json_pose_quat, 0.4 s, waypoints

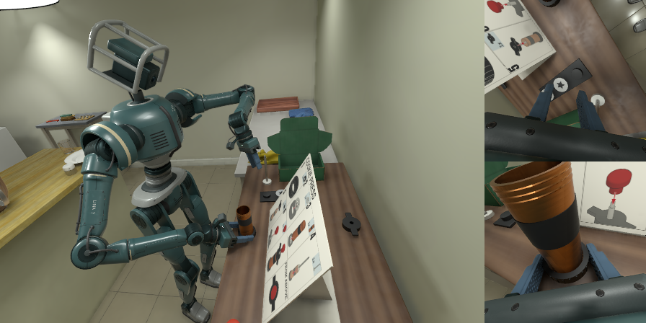R 456 -98 16, 61 66 -44, 74 -68 0, 67. L 437 117 185, 31 -8 -95, -76 57 -30, 38. Base. Camera 771 -648 698, -40 77 -50, 91 39 -13
{"right": {"position": [0.456, -0.098, 0.016], "rotation": [0.213, -0.778, -0.342, -0.483], "gripper": 0.067}, "left": {"position": [0.437, 0.117, 0.185], "rotation": [0.121, -0.449, 0.878, -0.109], "gripper": 0.038}, "base": [0.000, 0.000, 0.000]}

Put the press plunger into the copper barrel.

{"right": {"gripper": 0.057}, "left": {"position": [0.417, 0.221, 0.193], "rotation": [0.161, -0.191, 0.968, -0.006]}}
